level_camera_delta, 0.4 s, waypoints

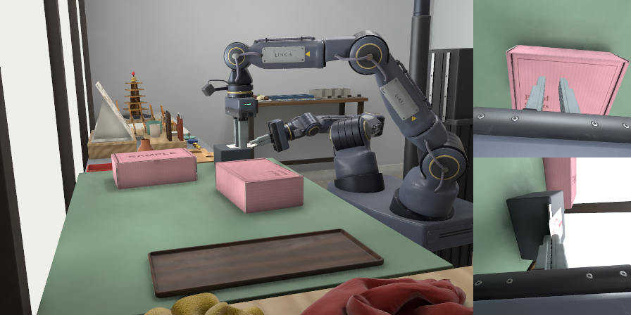R 56 297 1618, -93 26 -25, -25 -97 -6, 0. L 7 214 1175, 0 100 0, -33 0 94, 20. Base. Camera 377, 0 21 98, 100 2 0

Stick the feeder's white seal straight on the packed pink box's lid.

R491476497500500500499 L500500500
